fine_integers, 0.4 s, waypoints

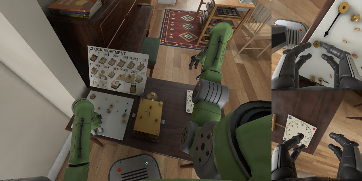R 520 -500 204, 0 0 -100, 100 0 0, 69, tips 18 -43 146, 18 43 147, -18 43 147, -18 -43 147. L 370 158 35, 0 0 -100, 99 15 0, 29, tips 18 22 146, 18 -23 146, -18 -23 147, -18 22 146. Base. Camera 103 -17 748, 55 -12 -82, -21 -98 0
52031,-50036,20424,-22205,-22204,-25,6938,1804,-4263,14632,1842,4275,14659,-1842,4303,14669,-1842,-4324,14692,36970,15777,3498,-20466,-23772,-26,2851,1834,2196,14625,1842,-2255,14631,-1842,-2250,14670,-1842,2218,14628,0,0,0

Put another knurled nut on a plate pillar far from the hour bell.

52060,-50025,20427,-22203,-22203,-24,6948,1800,-4267,14633,1842,4305,14661,-1842,4295,14676,-1842,-4369,14676,36989,15698,2369,-20136,-24047,-30,2876,1830,2196,14629,1842,-2240,14621,-1842,-2209,14685,-1842,2226,14623,-4,3,2
